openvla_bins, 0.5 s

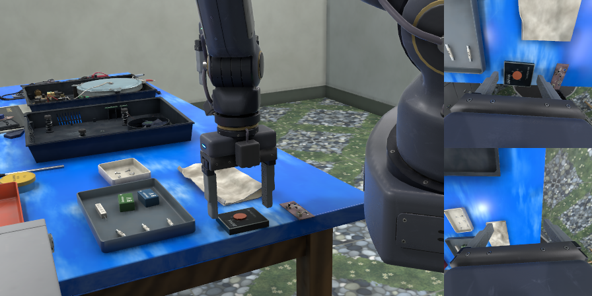R 14 -157 1211, 4 95 30, 91 -16 39, 110. L 30 90 887, 4 95 30, 93 -15 34, 84. Camera 389, -5 -95 -30

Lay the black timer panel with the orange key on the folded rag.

132 123 131 128 128 128 254 129 131 128 128 128 128 180
